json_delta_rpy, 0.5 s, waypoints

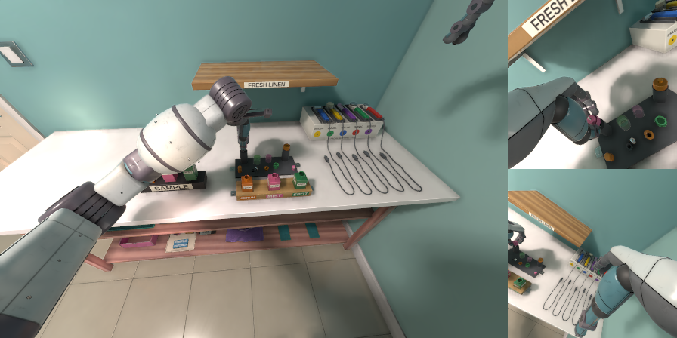R 556 -463 463, 0 0 -100, 100 0 0, 119, tips 21 -14 152, 30 130 154, 6 130 155. L 777 -17 108, 0 0 -100, -100 5 0, 21, tips 21 -36 153, 34 -77 155, 9 -79 154. Base. Head -5 45. Camera 229 -8 513, 70 -7 -71, -10 -100 0

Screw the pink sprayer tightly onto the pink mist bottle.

{"right": {"position": {"x": -0.2, "y": -0.2, "z": 0.0}, "rotation": {"roll": 0.0, "pitch": -0.1, "yaw": 0.0}}, "left": {"position": {"x": -54.0, "y": -31.4, "z": 54.2}, "rotation": {"roll": -0.1, "pitch": 0.0, "yaw": -0.1}, "grip": 0.06, "thumb": {"thumb_x": 1.5, "thumb_y": -8.2, "thumb_z": -1.9}, "index": {"index_x": -0.9, "index_y": 4.3, "index_z": -1.1}, "middle": {"middle_x": -0.8, "middle_y": 3.6, "middle_z": -1.1}}, "base": {"forward": -0.1, "left": 0.1, "turn_left": 0.0}}
